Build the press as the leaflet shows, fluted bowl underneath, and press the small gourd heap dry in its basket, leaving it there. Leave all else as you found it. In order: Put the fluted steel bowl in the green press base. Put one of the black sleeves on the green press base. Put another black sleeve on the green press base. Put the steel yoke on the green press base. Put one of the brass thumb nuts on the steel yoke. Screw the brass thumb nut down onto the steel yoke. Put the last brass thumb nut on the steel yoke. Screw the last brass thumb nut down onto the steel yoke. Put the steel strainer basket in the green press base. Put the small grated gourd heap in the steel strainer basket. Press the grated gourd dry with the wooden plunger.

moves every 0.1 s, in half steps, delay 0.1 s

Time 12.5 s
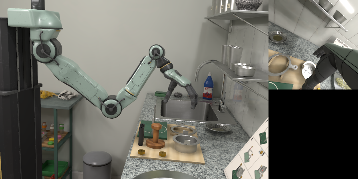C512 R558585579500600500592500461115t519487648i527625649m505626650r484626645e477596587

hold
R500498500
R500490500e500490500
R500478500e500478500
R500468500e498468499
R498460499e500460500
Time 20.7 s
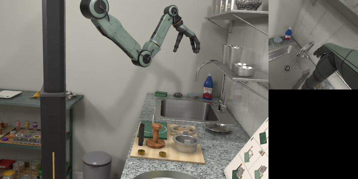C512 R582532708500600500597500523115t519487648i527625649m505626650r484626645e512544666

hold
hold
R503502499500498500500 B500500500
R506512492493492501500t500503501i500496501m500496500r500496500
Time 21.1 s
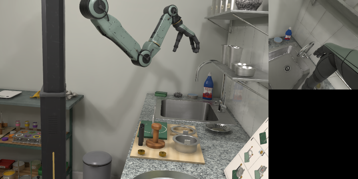C512 R582532708500600500597500524115t519487648i527625649m505626650r484626645e512543666

R506522483486484502500t500507501i500493501m500493500r500493500
R507530477483476503500t500510501i500490501m500490500r500490500
R508534475481472502500t500511500i500490500m500489500r500490500
R511536474479472503500t500510500i500490500m500489500r500489500
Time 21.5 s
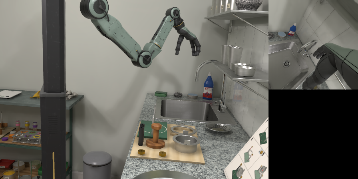C512 R583538703500599487592505539098t520498649i527614650m505615650r484616645e512545663

R511536474479472503500t500511500i500490500m500489500r500489500
R511536474479472503500t500511500i500490500m500489500r500489500
R508538475479470503500t500511500i500490500m500489500r500489500
R508536475479470503500t500511500i500490500m500489500r500489500
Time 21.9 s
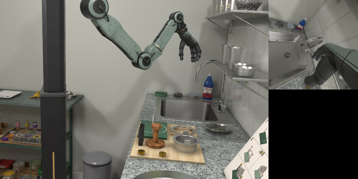C512 R586546696502596471581516557071t520511649i527601650m505601650r484602645e512547660

R509536473479472501500t500510500i500490500m500489500r500489500
R509538473481472502500t500510500i500489500m500489500r500489500
R509538473480470504500t500509500i500489500m500489500r500489500
R509538473480470504500t500509500i500494500m500495500r500495500
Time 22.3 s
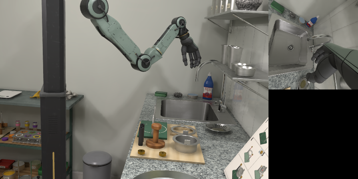C512 R588555690508590457566527570046t520523649i527588650m505587650r484588645e511549657

R507538472480470504500t500502500i500495500m500495500r500495500
R507538472482470504500t500503500r500498500
R508538470483470503500i500496499m500499499
R508536470483470503500t500508498i500495498m500498499
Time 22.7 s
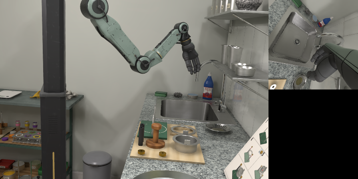C512 R590563683517584448547539579036t520527649i527583650m505583650r484584645e510552654

R508538470484468505500t500502500i500500499m499500500
R508540470484468505500i500502501m500500501
R508538470484468505500i500503501
R506538470486468506500
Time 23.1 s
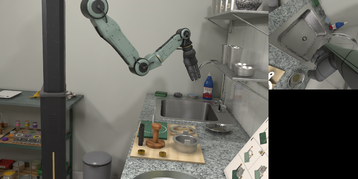C512 R593571676528577443525551582034t519530649i527583650m505583650r484584645e509555651

R506538470486468506500
R507538468486468506500
R509538469487468507500
R509538469488468505500
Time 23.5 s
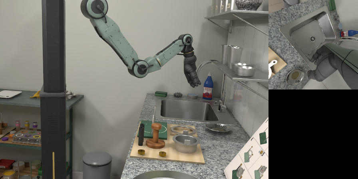C512 R595580668539573444499561579034t519529649i527583650m505583650r484584645e508557647

R507538468488468505500
R507540468487468507500
R507538468488466505500
R508538466490466506500
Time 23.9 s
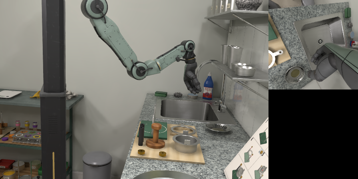C512 R597588662549570448480567571034t519529649i527583650m505583650r484584645e506559643

R508538466490466506500
R508538466490466506500
R508538466492466507500
R508538466494466508500
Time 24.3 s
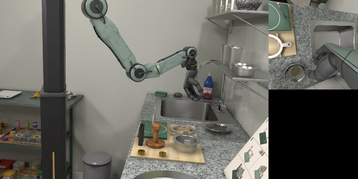C512 R599597655558569457459570558034t519529649i527583650m505583650r484584645e505561639

R508538466494466508500
R509538464492466507500
R511538465494466508500
R511538465495466506500
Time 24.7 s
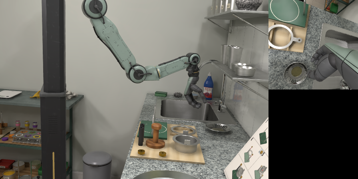C512 R602607647564572472439569539034t519529649i527583650m505583650r484584645e505561635

R511536465495466506500
R509536464494466508500
R511534465494468508500
R510530471495472506500
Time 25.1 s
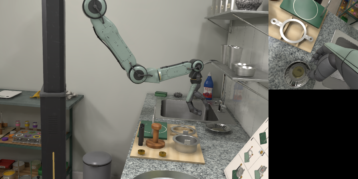C512 R604614641565574484429567521034t519529649i527583650m505583650r484584645e507561632

R506524479496478504500
R502514487
R500504496500498500500
hold
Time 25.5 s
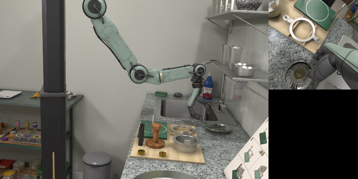C512 R605617638565575489426566513034t519529649i527583650m505583650r484584645e507561631

R499498502500500500500
R502504501499500502500
R509524496500500504500
R513544491502500510500
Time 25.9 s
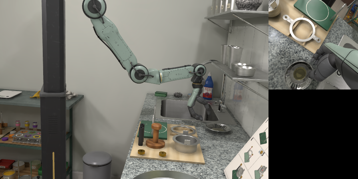C512 R606620638564576489425565513034t519529649i527583650m505583650r484584645e509560631

R513546493503500517500
R507536495504500520500
R504526497503500513500
R498518499502500505500
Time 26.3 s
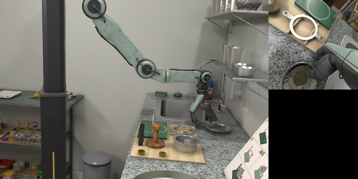C512 R607629636555583490418555514034t519529649i527583650m505583650r484584645e518552630

R497514501501500503500
R500512500
R500508500
hold
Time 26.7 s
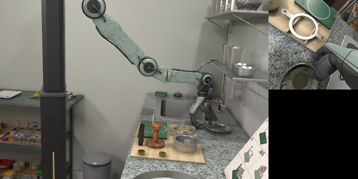C512 R607630637553584491417554514033t519529649i527582650m505582650r484584645e520551630

hold
R503504499t500503500i500500501m500499500r500498500
Rt500506500i500496500m500496500r500495500
Ri500496500r500495500
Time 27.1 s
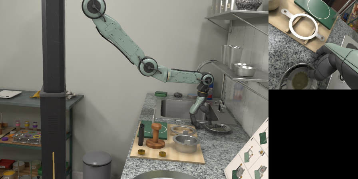C512 R607631636553584491417554514029t520532649i527580650m505580650r484582645e520550630

R504504500t500505500i500495500m500496500r500495500
R504504500t500505500i500496500m500496500r500495500
Rt500505500i500495500m500496501r500495500
R503502499t500505500i500495500m500496501r500495500
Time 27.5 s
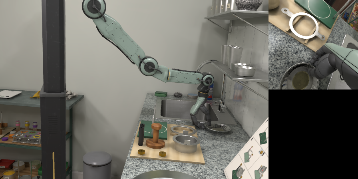C512 R608631636553584491417554514017t520538649i527574650m505574650r484575645e520550630

R505504498t500505500i500495500m500496500r500495500
Rt500505500i500495500m500495500r500495500
R504502500t500505500i500495500m500495500r500495500
R504502500t500505500i500495500m500495500r500495500
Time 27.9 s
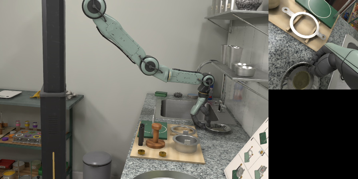C512 R608632636553584491417554514005t520544649i527568650m505568650r484569646e521549630

R503502499t500505500i500495500m500495500r500495500
Ri500498500m500498500r500495500
R500502500t501511496i500494498m500498499r500495500
Rt502521491i500489495m500496497
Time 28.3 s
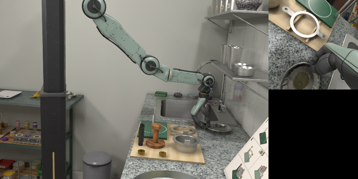C512 R609632636554584491417554514000t520547649i527566650m505565650r484563646e522548630

R500500500t503529487i499484493m500493496
R500496500499500497500t503529487i499483493m500491496r500499500
R497492501500500496500r500498500
R497486501499500493500t503527488
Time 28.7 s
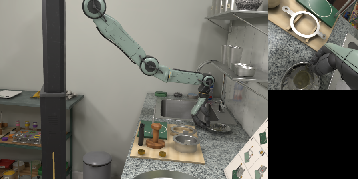C512 R609631636555583491418556514000t520549648i528565650m504565650r484561646e520550630

R500482500497500492500
R500484500497500492500
R500484500499500493500
R498486499499500493500
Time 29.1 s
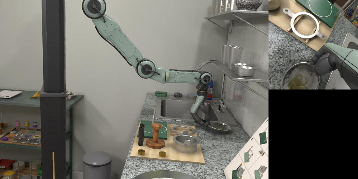C512 R609628636559580490421560513000t520549648i528565650m504564650r484560646e516554630

R500488500499500493500
R497494501
hold
hold
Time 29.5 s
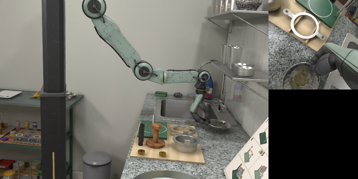C512 R609626636562578489423563513000t520549648i528565650m504564650r484560646e513556630

hold
hold
hold
hold
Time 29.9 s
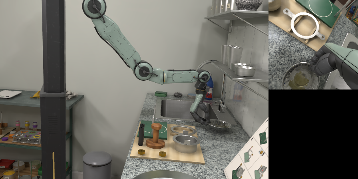C512 R609626636562578489423563513000t520549648i528565650m504564650r484560646e513556630

R484490492501500498500
R465480485503500499500
R446476478503502499500
R436472472503502499500
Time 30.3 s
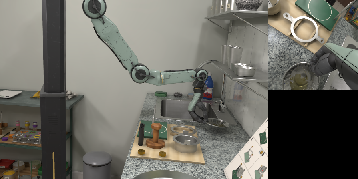C512 R602622633562578490424563514000t520549648i528565650m504564650r484560646e506562628

R422478468503502499500
R412488462
R403496458500502500500
R400500459
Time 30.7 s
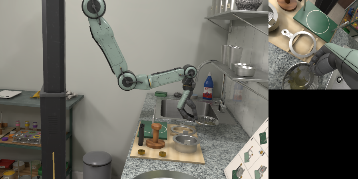C512 R583619625562578491424563516000t520549648i528565650m504564650r484560646e488572624

R398500458500502500500
R400500459
R398502462499506502500
R396504470499510502500
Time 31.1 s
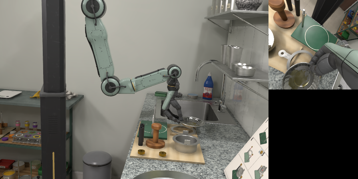C512 R561619617562578490424563518000t520549648i528565650m504564650r484560646e467578621

R396504484498514499500
R395502499498520499500
R404504512499526502500
R421506523499530502500
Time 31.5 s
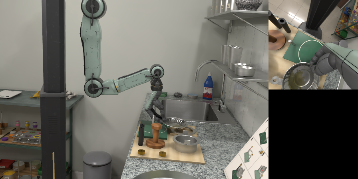C512 R538619615560578481428563529000t520549648i528565650m504564650r484560646e446580620

R436508529500532500500
R449510530500532500500
R458510530500530500500
R464510527501526503500
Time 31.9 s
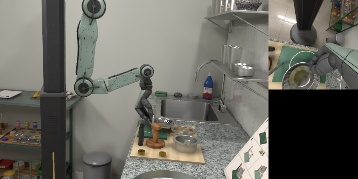C512 R526621621554577466437563545000t520549648i528565650m504564650r484560646e435579618

R472514520502520505500
R483516512505514507500
R493516505506510510500
R500514500506506514500
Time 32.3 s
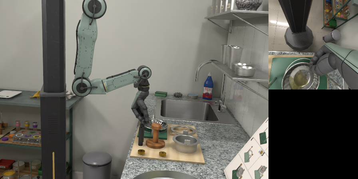C512 R521625624545581462440559554000t520549648i528565650m504564650r484560646e435579618

R501508498505502512500t503528488r500496498
hold
R500500500
Rr501499499
